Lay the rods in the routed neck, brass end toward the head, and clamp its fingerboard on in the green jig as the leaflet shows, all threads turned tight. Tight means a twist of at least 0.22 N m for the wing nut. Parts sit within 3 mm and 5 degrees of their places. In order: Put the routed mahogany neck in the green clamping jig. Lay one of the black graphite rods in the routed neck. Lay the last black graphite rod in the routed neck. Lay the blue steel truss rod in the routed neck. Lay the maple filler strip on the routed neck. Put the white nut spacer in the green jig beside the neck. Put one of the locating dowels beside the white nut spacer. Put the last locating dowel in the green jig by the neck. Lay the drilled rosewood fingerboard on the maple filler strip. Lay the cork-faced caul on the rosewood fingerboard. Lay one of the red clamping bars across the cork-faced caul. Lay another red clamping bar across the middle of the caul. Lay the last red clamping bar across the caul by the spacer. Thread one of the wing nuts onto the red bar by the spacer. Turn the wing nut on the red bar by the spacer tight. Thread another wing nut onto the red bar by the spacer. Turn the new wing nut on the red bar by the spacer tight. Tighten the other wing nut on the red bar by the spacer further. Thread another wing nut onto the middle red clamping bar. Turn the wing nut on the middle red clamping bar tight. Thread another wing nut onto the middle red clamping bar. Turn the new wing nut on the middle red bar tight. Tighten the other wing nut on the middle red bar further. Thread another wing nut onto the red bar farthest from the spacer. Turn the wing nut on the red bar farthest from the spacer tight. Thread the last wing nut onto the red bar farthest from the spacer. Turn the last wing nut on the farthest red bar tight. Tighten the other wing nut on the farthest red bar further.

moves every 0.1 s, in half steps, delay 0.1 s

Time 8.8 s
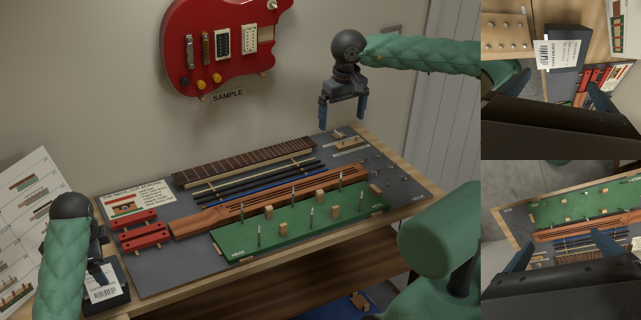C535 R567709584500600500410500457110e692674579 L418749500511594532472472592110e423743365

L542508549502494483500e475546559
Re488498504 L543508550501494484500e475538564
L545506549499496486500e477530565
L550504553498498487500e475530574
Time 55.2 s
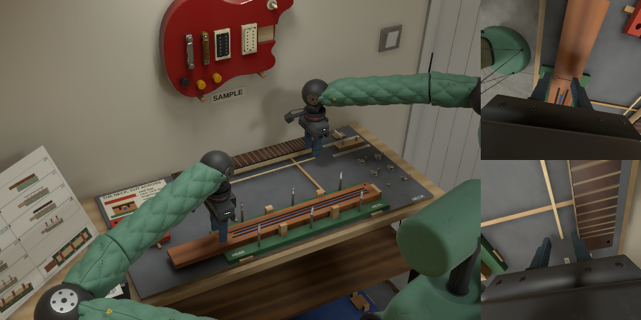C535 R558776648500600500457500590032e672696595 L484767539500600500457500590041e415723434

R502522499
R502520499
R503518498
R503518498
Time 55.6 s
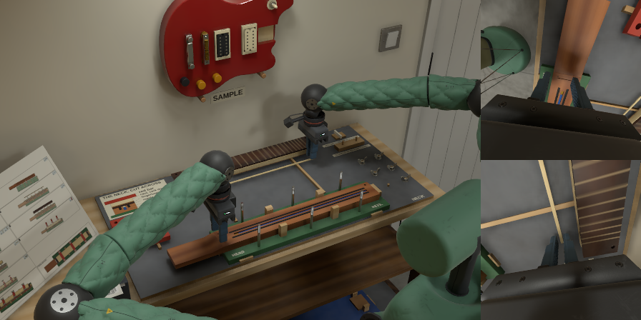C535 R558781647500600500457500590012e671699596 L484768539500600500457500590041e415723434

R503510500
R503504500498500501488
hold
hold
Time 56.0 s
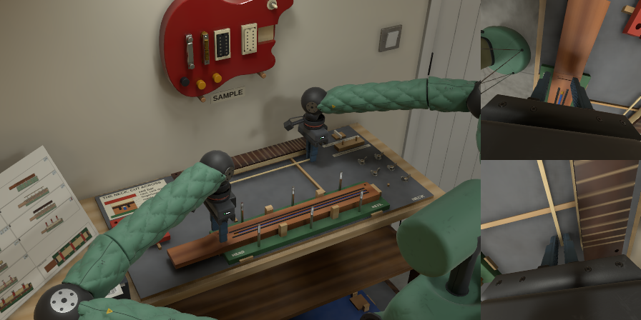C535 R558782648500600499457501590005e672700597 L484768539500600500457500590041e415723434

hold
R502496499
R502488499
R503480498
R503476498
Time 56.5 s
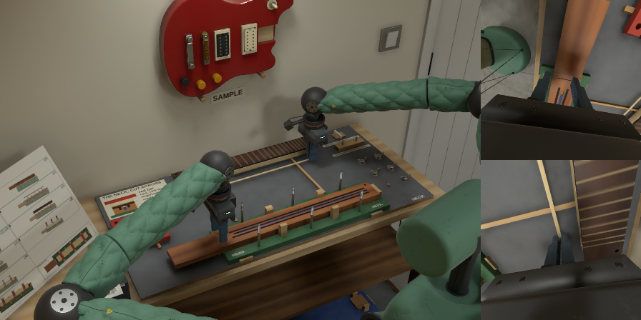C535 R558781648500600499457501590005e672699596 L484768539500600500457500590041e415723434

R505478496
R508486491e492496499
R514490482
R524480462
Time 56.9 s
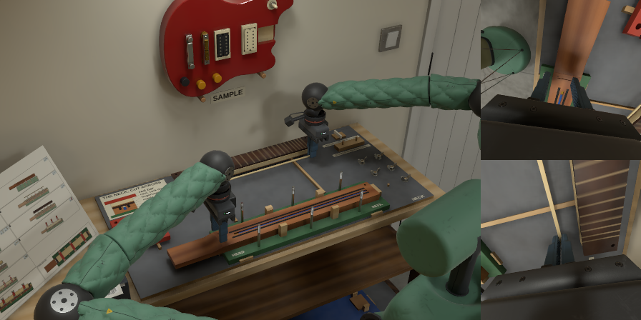C535 R559778646500600499457500590005e673697595 L484768539500600500457500590041e415723434

R535464444
R550434420502500499500
R561412404e565458466
R567412392e572456459
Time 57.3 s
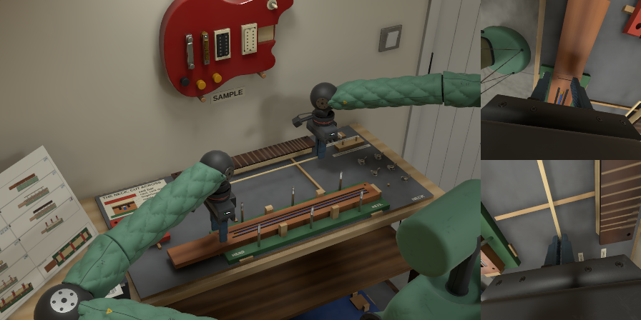C535 R566769634500600501457499590005e687690589 L484768540500600500457500590041e415723434

R569428385e574468459
R569456385e572484466
R567478392499500498500e566494471
R561494401e558502477
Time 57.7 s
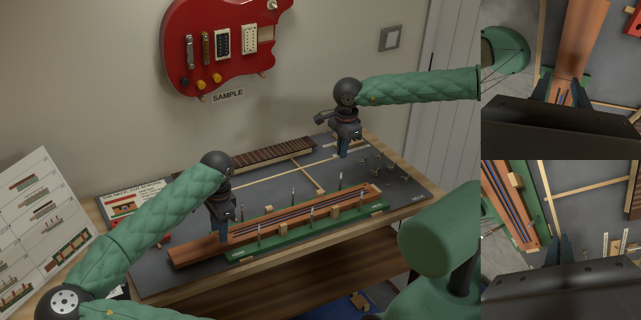C535 R580757611500600501457499590005e704684580 L484767539500600500457500590041e415723434

R551504419e544508482
R537522440
R526542458499500498500
R513556478
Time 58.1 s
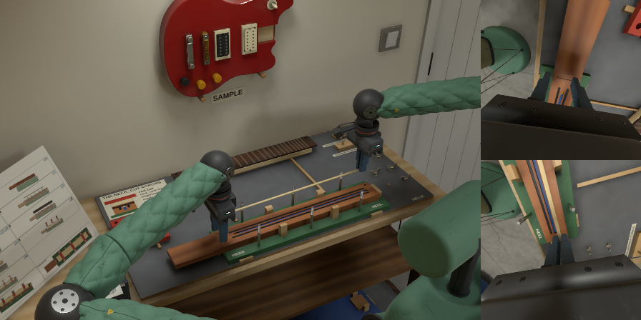C535 R589760596501600501457499590005e713686577 L484767539500600500457500590041e415723435

R507560490e489520518
R504544495
R503522498
R502506499
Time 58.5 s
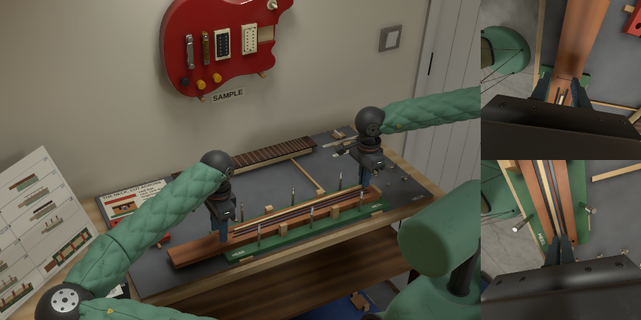C535 R590770594502600501457500590005e713689579 L484768540500600500457500590041e415723435

hold
hold
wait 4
R500498497
hold
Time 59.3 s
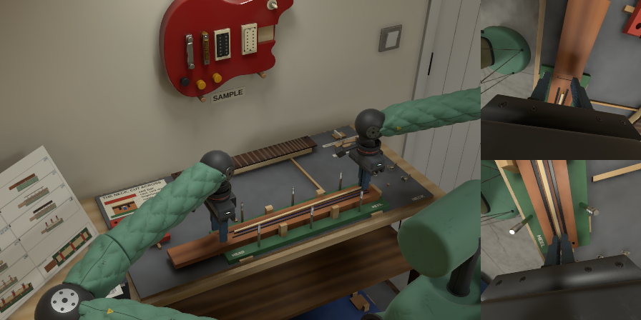C535 R590771594501600501457500590005e712689579 L484767539500600500457500590041e415723435

hold
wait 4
R503502500
R502508503
R501510502
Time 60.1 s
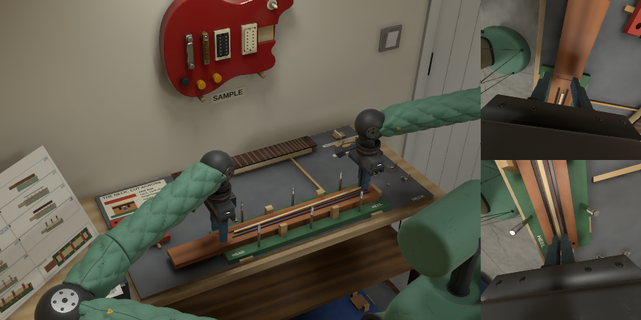C535 R590772594502600501457500590005e712690580 L484767539500600500457500590041e415723435

R502508499
hold
R503500498
R503500498
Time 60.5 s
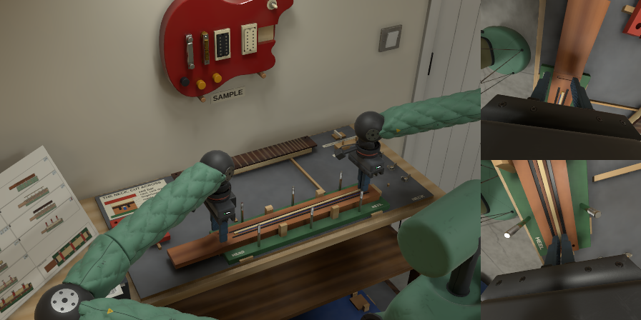C535 R590773595501600501457500590005e712691580 L484767539500600500457500590041e415723435

R503502498
R503502498
R502500496
R500500497
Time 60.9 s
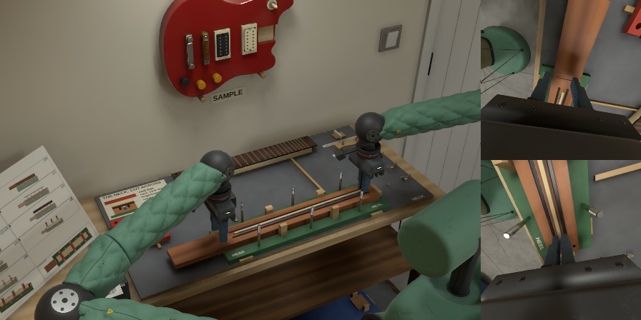C535 R590774594501600501457500590005e713691580 L484767539500600500457500590041e415723435

R499500498
R499502498
hold
R502500499
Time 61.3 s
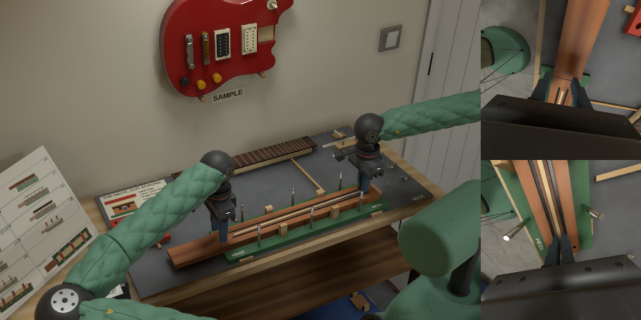C535 R590775594501600501457500590005e712691580 L484767539500600500457500590041e415723435

hold
hold
R502498499500500500510 L502490499
R502498499500500500508 L502484499
R502494499 L502480499
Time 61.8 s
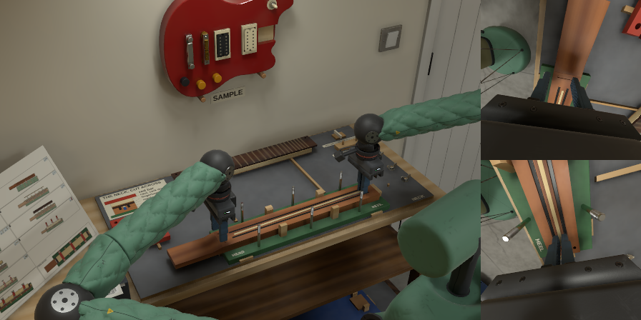C535 R590775594501600501457500590005e712691581 L484766539500600500457500590041e415723435

R502488499 L500480497
R502484499 L495486496
R502486499500502500500 L484492495
R502490506500506500500 L467496492
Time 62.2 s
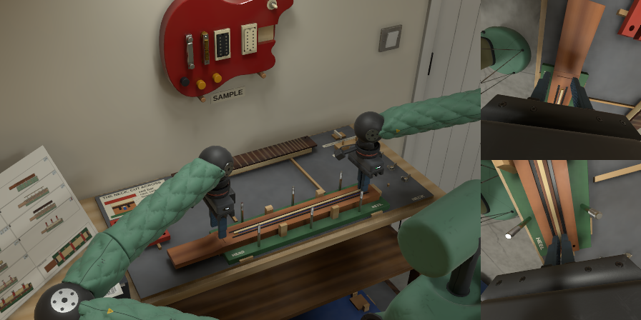C535 R590773594501600501458500591013e712690580 L483764539500600500457500590041e415723433

R502494519498510501500e491500504 L446496488
R499498538498518504500e490504507 L424496485
R498498557499528506500e490508510 L406496481
R499500581499540508500e490514513 L390492477
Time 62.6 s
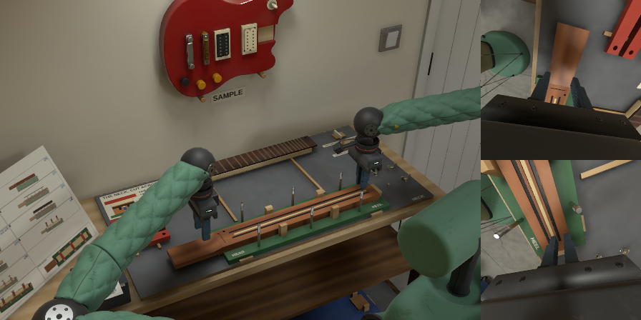C535 R589773602499600500469500595013e712691580 L468764536500600500457500590041e414726423

R498500597499550508527e488522517 L385486477
R498500614500558510500e490546527 L376476475
R497504620501560512500 L382472476
R499508626502562513500 L392472479
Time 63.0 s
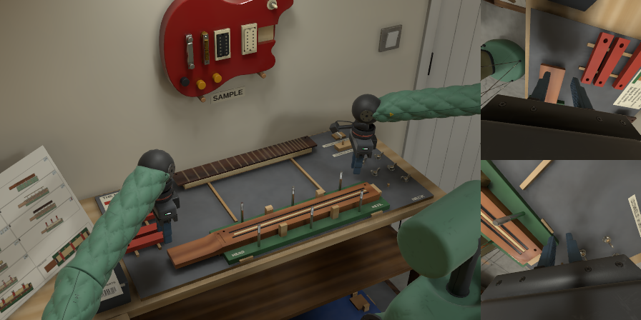C535 R588773624492600500508500600040e711697584 L443760532501600500457500590041e413730411

R498506627504564512500 L403478481
R495502624506564511500e460506520 L420488483e501504484
R497498625507564512500e453500521 L438494487
R497496625508562511500e450506523 L461496492
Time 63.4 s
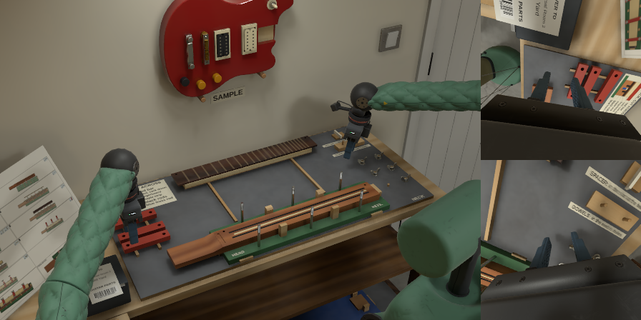C535 R587774650486599507551501586040e706699587 L425758528501600500457500590041e414732405

R499498621510560510500e451528532 L484496495
R498498617510558507500e447532533 L496496498
R499498606510554507500e444522529
R497496585509544506500e444508522
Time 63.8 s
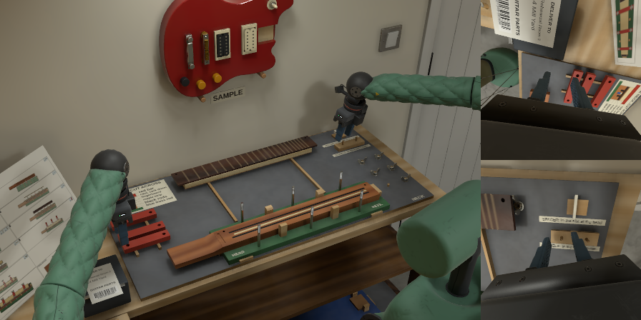C535 R586775674486597519581500559040e698702592 L422758528500600500457500590041e414732405

R497494565508534504500e446502518 L502496496
R498494541507522502500
R501496524504514502500
R504498512
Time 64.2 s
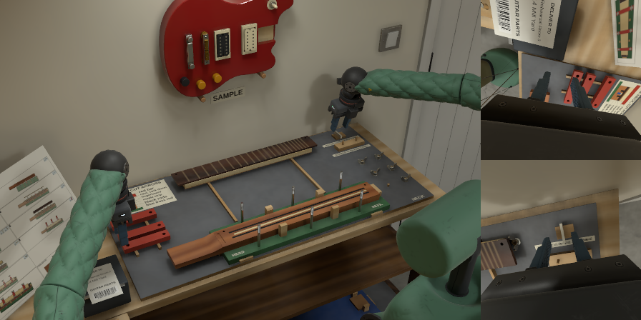C535 R585774684488596525590500543040e692702593 L422758527500600500457500590041e414732404

hold
hold
hold
hold
hold
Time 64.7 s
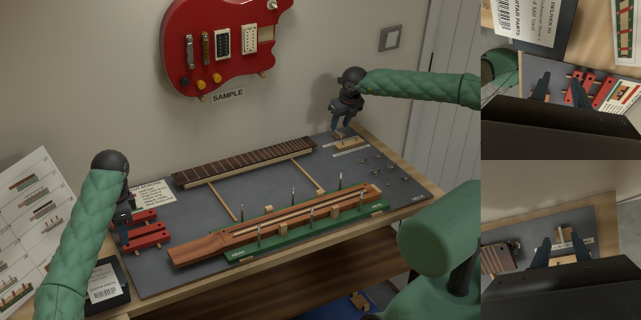C535 R585774685488596525590500543040e692702593 L422758527500600500457500590041e414732404

hold
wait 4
R503506498500500500478
R503514498
R504520499
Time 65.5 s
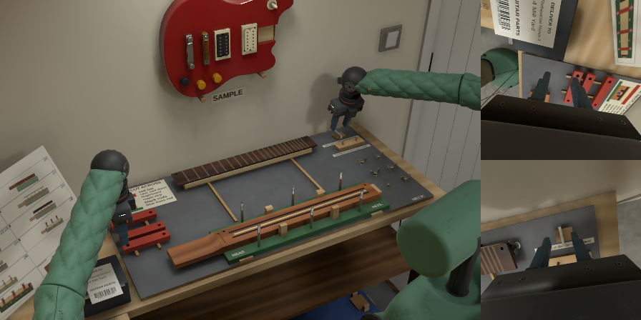C535 R585775684488596525590500543040e692703593 L422758527500600500457500590041e414732404

R504520499
R503520498
R502518499
hold
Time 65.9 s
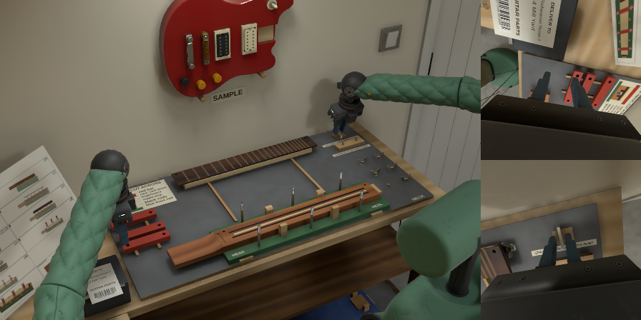C535 R585780684488596525590500543018e692704594 L422758528500600500457500590041e414732404

R503502500500500500482
hold
R503498498
hold
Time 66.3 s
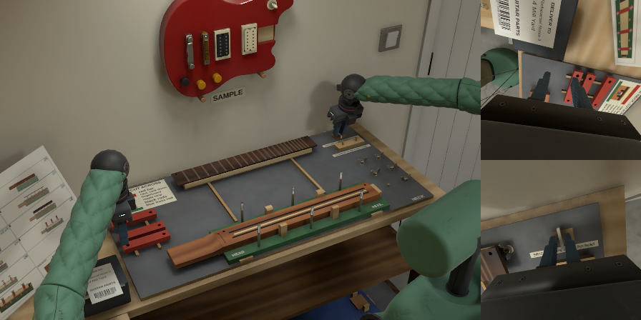C535 R585781685488596525590500543005e692705594 L422758527500600500457500590041e414732404

R503496498
R503488500
R503480500
R502474499
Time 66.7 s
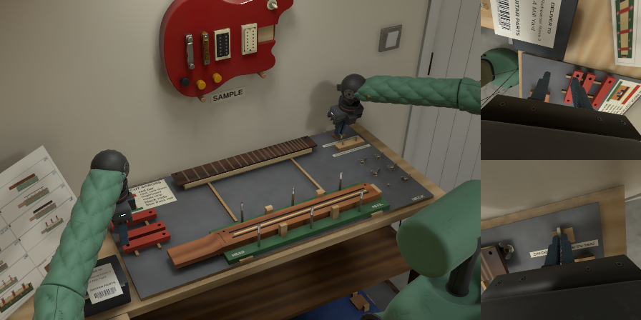C535 R585780685488596525590500543004e692704594 L422758528500600500457500590041e414732404

R502474496
R500478493
R495486486
R484488475
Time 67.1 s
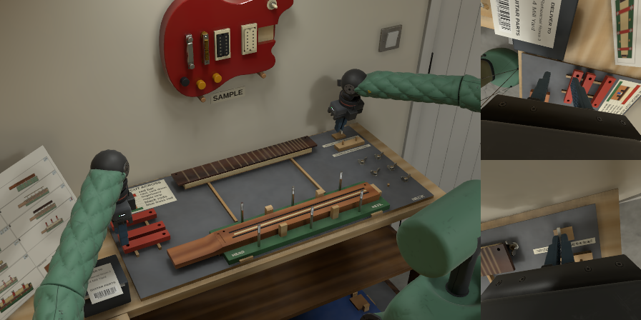C535 R585776684488596525590500543004e692703593 L422758527500600500457500590041e414732404

R472488459e478488501
R457484437e472476499
R447484420e469476498
R435484407
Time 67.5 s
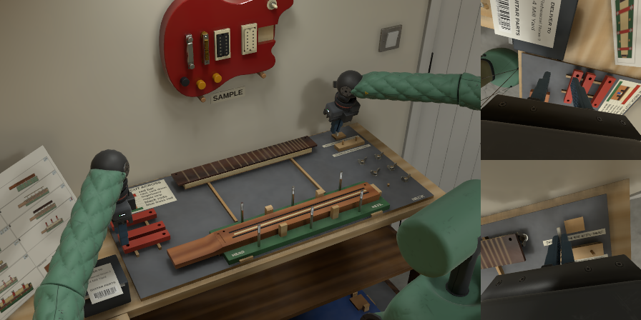C535 R578774674488596525590500543004e690697592 L422758528500600500457500590041e414732404

R429486399
R425490394
R428496394e447476503
R427498393e441474502
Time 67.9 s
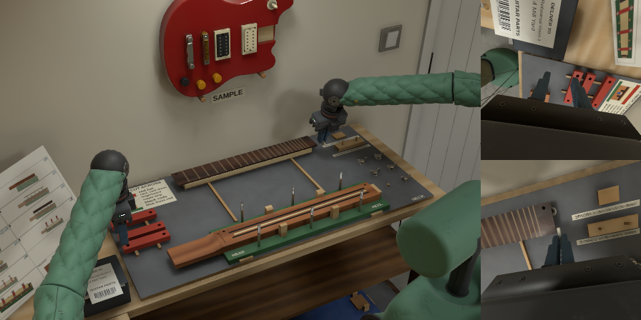C535 R563772653488596525591500543004e683692591 L422758527500600500457500590041e414732405

R426496395e436474501
R428498394e433480501
R428498394e427480500
R428496394e423480498
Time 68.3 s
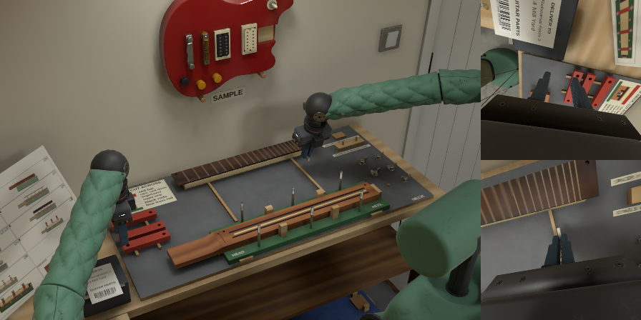C535 R548772632488596525591500543004e672685589 L422758527500600500457500590041e414732405

R425496394e418480497
R427496397e416482495
R426494395
R427482393
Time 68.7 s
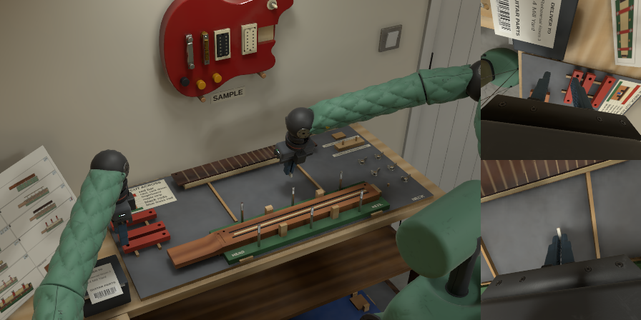C535 R532772611488596525591500543004e658679587 L422758527500600500457500590041e414732405

R427468393
R428444394e414464469
R428426394
R427430393
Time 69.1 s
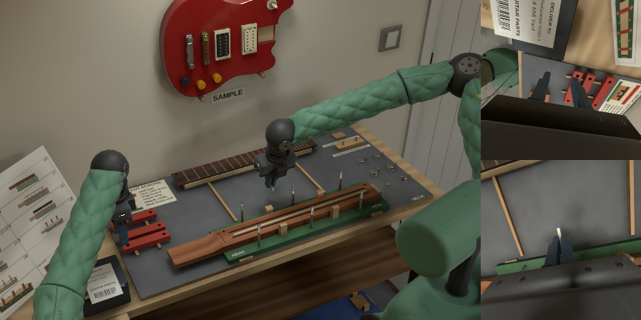C535 R517764589488596525591500542004e642670580 L422758528500600500457500590041e414732405

R428452394
R427476397
R429492399e398488464
R431506402
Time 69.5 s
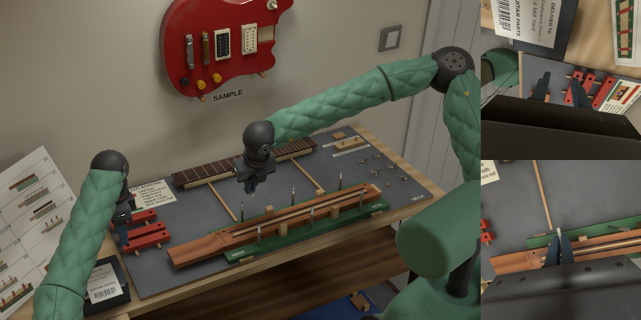C535 R501756567488596525591500542004e625665572 L422758527500600500457500590041e414731405

R436516405
R448536421
R460550440
R474548459
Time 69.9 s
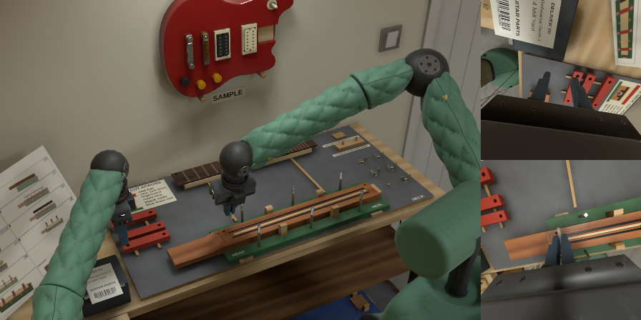C535 R488761549489596525591500543004e609665566 L422758527500600500457500590041e414731405

R486532475
R495520486
R500516493
R502514499
